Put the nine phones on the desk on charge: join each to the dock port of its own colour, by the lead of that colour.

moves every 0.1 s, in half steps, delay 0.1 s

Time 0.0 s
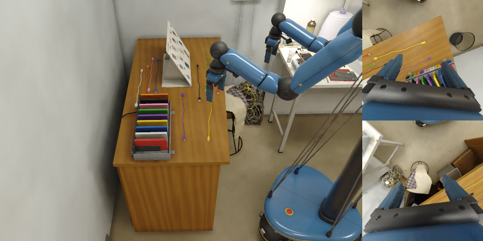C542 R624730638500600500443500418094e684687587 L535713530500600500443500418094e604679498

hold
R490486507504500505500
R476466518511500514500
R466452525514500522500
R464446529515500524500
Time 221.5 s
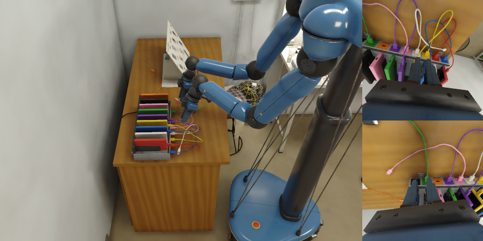C542 R498763586476597492529499404022e589705569 L502755535467594491516496401014e575702482

R557516531500464500500 L566526544498480500500
R552514526500470500500 L542542534503486505500
R541512520500476500500 L515552525508492511500
R523506512502486500500 L503538514
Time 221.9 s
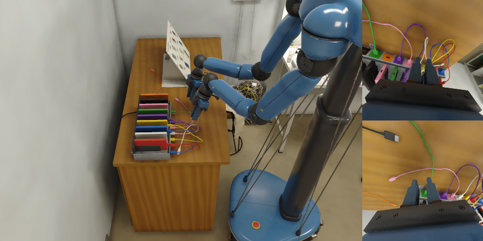C542 R509767592478597486550499414022e596707570 L511763543465593489527499404014e578701485

hold
R500500500500500500500
hold
hold
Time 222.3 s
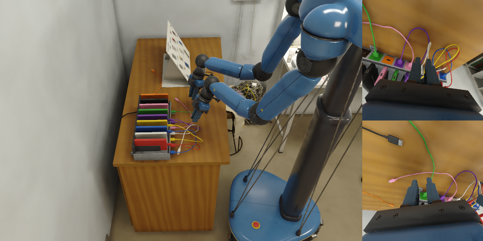C542 R510767593478597487552500414022e597707570 L511765544464593489527500404014e579701485

L507482493503488493500
R500500500 L509468484503476485500
L504466479505472483500
L498472478505470485500
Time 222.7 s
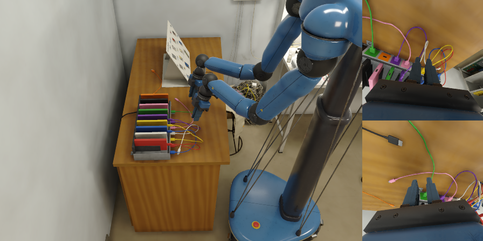C542 R510767593478597486552500414022e597707570 L513760541474596488541499409014e577701485

L489482476507470486500
L485488475510470488500
L482492473510468490500
L478494474511468492500
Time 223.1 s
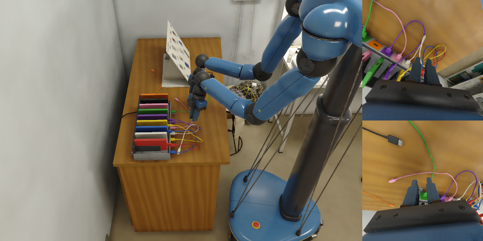C542 R510767593478597486552500414022e597707570 L509757535486598489561501421014e573700483

L476496472513470491500
L478498472513470491500
L478500472511470492500
L478500472511470492500
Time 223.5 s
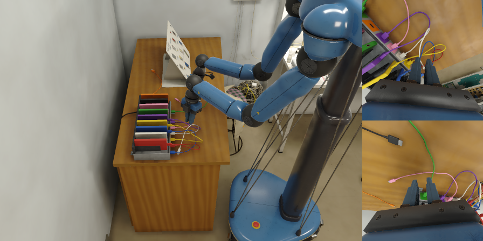C542 R510767593478597487552500414022e597707570 L504756529494600496578502437014e569700480

L478500472513470491500
L478502472513470491500
L478506470511470492500
L478512470513470491500
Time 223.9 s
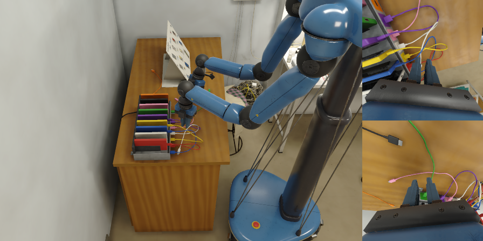C542 R510767593478597487552500414022e597707570 L499757523501600504590501457014e566700477

L479520469513470493500
L484524473513472495500
L491518484507484496500
L497506495
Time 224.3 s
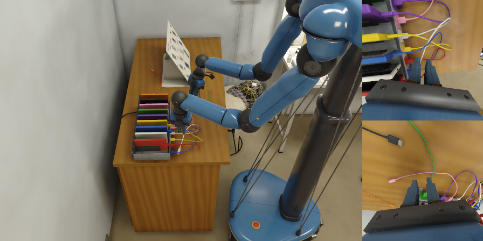C542 R510767593478597487552500414022e597707570 L496762517504599513597500475014e565700473

hold
hold
L502530500
L502560500500498502500
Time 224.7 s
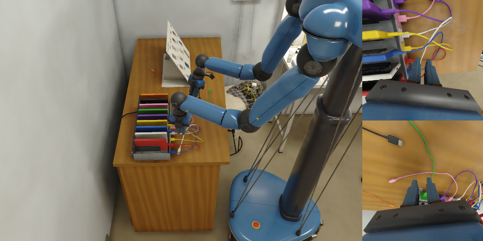C542 R510767593478597486552500414022e597707570 L496764518504599513597500475014e564700473

L502562500
L500550500
L500536500
L502526500
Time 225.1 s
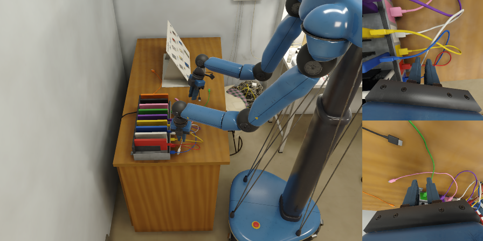C542 R510767593478597487552500414022e597707570 L496776517503599513597501476014e563700474

L502514498
hold
hold
L500498500500500500486
hold
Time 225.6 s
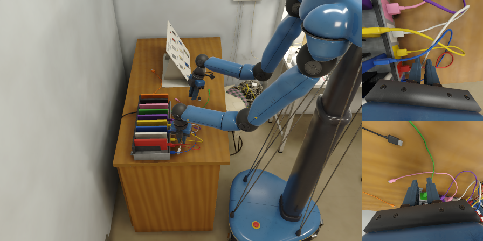C542 R510767593478597487552500414022e597707570 L496778517503599513597501476014e563699474

hold
L502500500
hold
hold
L500498500
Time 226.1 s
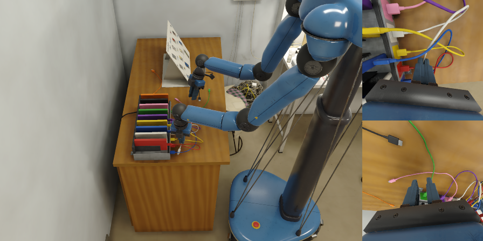C542 R510767593478597487552500414022e597707570 L496778517503599513597501476002e563700474

L500490500
L500480500
L500470500
L500462500
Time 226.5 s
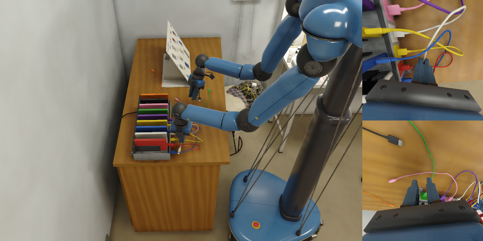C542 R510767593478597487552500414022e597707570 L496775517502599513597501476002e564700473

L500456500
L500456500
L500462500
L500468500
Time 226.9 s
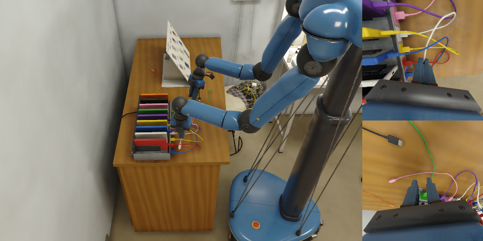C542 R510767593478597487552500414022e597707570 L496765517502599514597501476002e565701473

L500480500
hold
hold
hold
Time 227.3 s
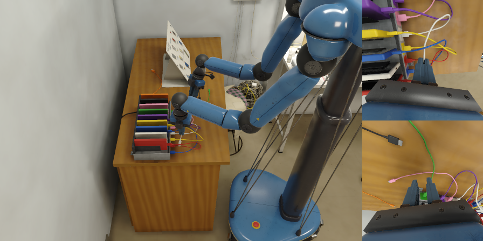C542 R510767593478597487552500414022e597707570 L496762517503599513597501476002e565701473

hold
hold
L524496499500492500500
L551494498500484500500
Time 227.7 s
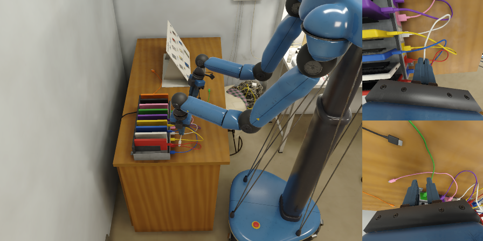C542 R510767593478597487552500414022e597707570 L496762517502599513597501477002e567702472

L565496499500482500500
L569496500500480500500
L569500500496478499500
L569508500491480498500
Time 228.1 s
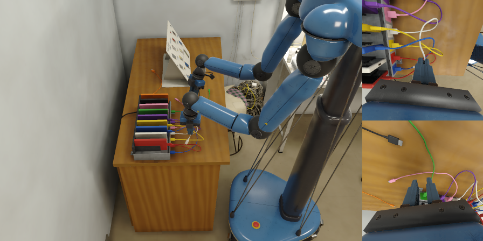C542 R510767593478597487552500414022e597707570 L511761517500599513600501492002e580706467

L566518501487480498500
L564526501488480500500
L558536503490480500500
L552546504489480498500
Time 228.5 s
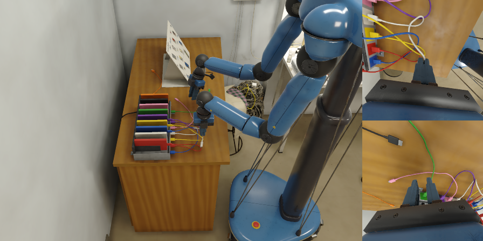C542 R510767593478597486552500414022e597707570 L525766517499600504600501507002e589708464

L542554506489482496500
L533558510489486498500
L520558518489492498500
L511554522489498498500
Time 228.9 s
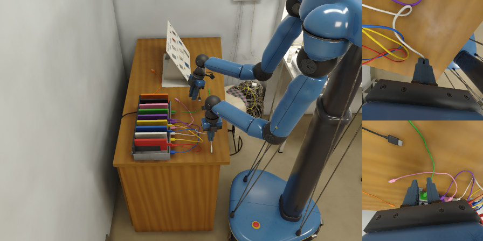C542 R510767593478597487552500414022e597707570 L533778519500600496598500520002e589708467

L505542524491500498500
L504528520
L502514512498500500500
hold
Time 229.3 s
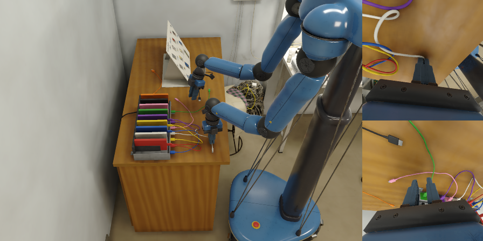C542 R510767593478597487552500414022e597707570 L535787524502599490598500520002e585707472

hold
hold
hold
hold
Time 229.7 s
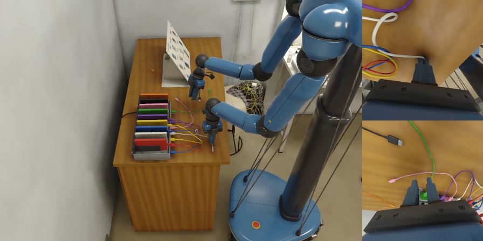C542 R510767593478597487552500414022e597707570 L535787524501599490598501520002e585707472

L500500500500500500518
hold
hold
hold
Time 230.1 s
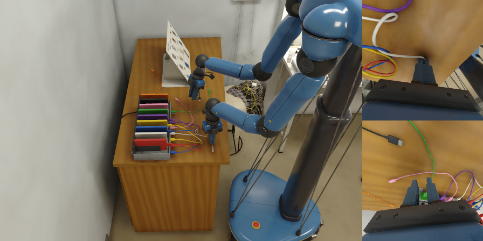C542 R510767593478597487552500414022e597707570 L535787524502599490598501520003e585707472

hold
hold
L500494500
L500482498
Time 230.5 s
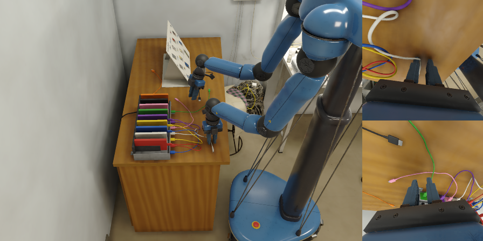C542 R510767593478597487552500414022e597707570 L535787524502599490598500520020e585707472

L501466494
L502450489
L503440487
L505434483
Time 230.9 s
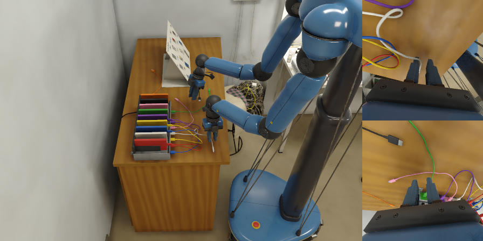C542 R510767593478597486552500414022e597707570 L535778522501600490598501520020e587708469

L503440483
L502456487
L502474491
L501488496
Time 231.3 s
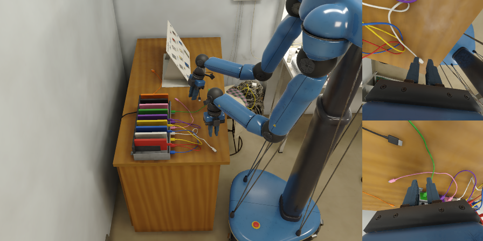C542 R510767593478597487552500414022e597707570 L535766519501600490598501520020e589708466

hold
hold
R505492474502486498500 L490496482500514498500
R510484449503470495500 L481494465499528496500
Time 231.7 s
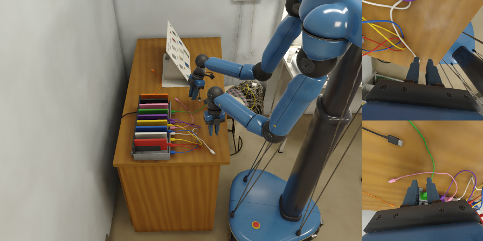C542 R510767592478597486553500415022e597707569 L535766518502599490598500518020e589708466

R514480440503464493500 L477494456501532496500
R514480440503464493500 L477492456501532496500
R512480440501466496500 L479492455501534496500
R514482440501466496500 L477492456499534496500
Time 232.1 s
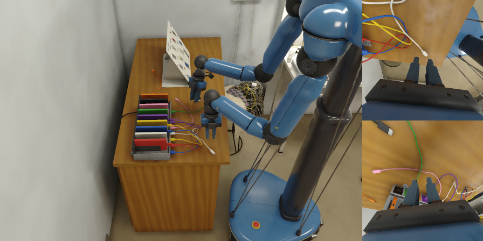C542 R513763579487598484573499432022e598707566 L530764509503599490600497494020e590709463

R514486440501464496500 L477492458500532498500
R515488442501464496500 L477492458502532498500
R517488441501464496500 L477492456502534498500
R517490441501466496500 L477492456502534500500
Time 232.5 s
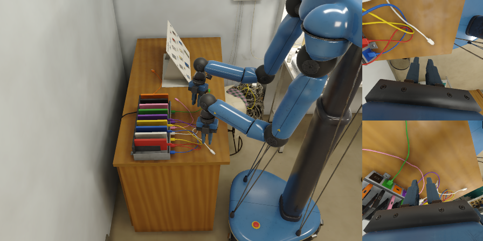C542 R516760566494598483589497454022e599708563 L525762499502600491595495469020e590709461

R517496441502466498500 L477492456500532500500
R517500441502464498500 L477492456500532500500
R515502444502464500500 L477492456502534500500
R515504444502464500500 L479492455502534500500
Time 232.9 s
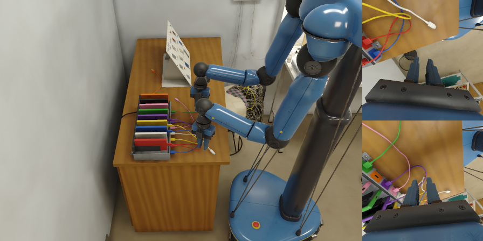C542 R520759553501599484598496480022e599708561 L520761490501600492584495446020e591709459

R519508443502464500500 L479490455500534500500
R519510443502466500500 L477490456500534500500
R519510443500466500500 L477490456500534502500
R519510445500464500500 L479490455500532502500
